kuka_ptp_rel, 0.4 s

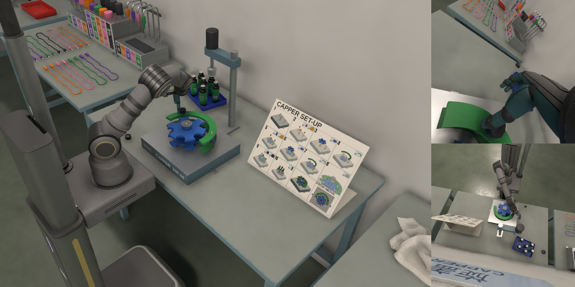R joints 27 42 50 99 -7 26 -46, 513 187 150, -1 0 -100, 51 86 -1, 70, tips 17 -7 103, 20 75 105, 5 76 105. Torso joints 587. Base. Camera -338 -947 1082, 54 56 -63, 73 -69 1

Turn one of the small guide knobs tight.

PTP_REL {A1 2.87, A2 1.95, A3 0.70, A4 -2.63, A5 -0.05, A6 2.68, A7 -3.21}
GRIP(59.3)
SET_thumb({thumb_x 1.4, thumb_y 5.6, thumb_z 0.7})
SET_base({forward -0.2, left 0.3, turn_left 0.05})
